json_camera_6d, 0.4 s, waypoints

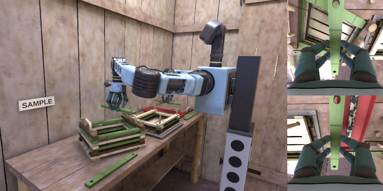R 183 43 1412, -3 98 20, 57 -14 81, 20, tips 19 -17 131, 19 19 131, -19 18 131, -19 -18 130. L -134 63 929, -5 98 18, 56 -12 82, 20, tips 18 18 130, 19 -18 130, -19 -18 131, -19 18 131. Base. Camera 437, 4 -98 -19
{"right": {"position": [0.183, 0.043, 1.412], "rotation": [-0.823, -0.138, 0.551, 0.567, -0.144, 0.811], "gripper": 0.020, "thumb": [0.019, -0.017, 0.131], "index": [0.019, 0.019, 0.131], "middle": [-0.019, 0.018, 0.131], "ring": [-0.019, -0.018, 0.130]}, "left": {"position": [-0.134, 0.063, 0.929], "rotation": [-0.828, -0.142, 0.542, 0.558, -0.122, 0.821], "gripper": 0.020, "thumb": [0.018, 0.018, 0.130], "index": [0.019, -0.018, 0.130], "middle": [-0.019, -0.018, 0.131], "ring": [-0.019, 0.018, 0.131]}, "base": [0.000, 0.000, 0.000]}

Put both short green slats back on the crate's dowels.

{"right": {"position": [0.160, 0.038, 1.305], "rotation": [-0.827, -0.132, 0.546, 0.561, -0.137, 0.817], "gripper": 0.005, "thumb": [0.019, 0.000, 0.124], "index": [0.019, -0.005, 0.120], "middle": [-0.019, -0.006, 0.120], "ring": [-0.019, 0.004, 0.120]}, "left": {"position": [-0.020, 0.054, 1.049], "rotation": [-0.828, -0.137, 0.544, 0.559, -0.133, 0.818], "gripper": 0.005, "thumb": [0.019, 0.004, 0.125], "index": [0.019, 0.004, 0.121], "middle": [-0.020, 0.006, 0.120], "ring": [-0.019, -0.007, 0.119]}, "base": [0.000, 0.000, 0.000]}
